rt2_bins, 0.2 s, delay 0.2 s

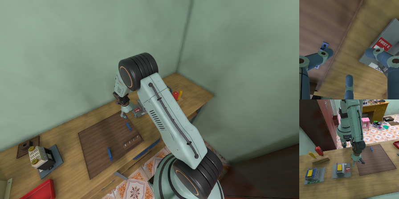R 514 20 74, -1 -11 -99, -2 -99 11, 71, tips 0 -44 147, 38 22 147, -38 22 146. Base. Camera 33 164 768, 55 -39 -73, -58 -82 0

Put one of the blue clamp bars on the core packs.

0 114 148 122 135 127 132 123 128 128 128 128 128 128 128 128 128 128 128 128
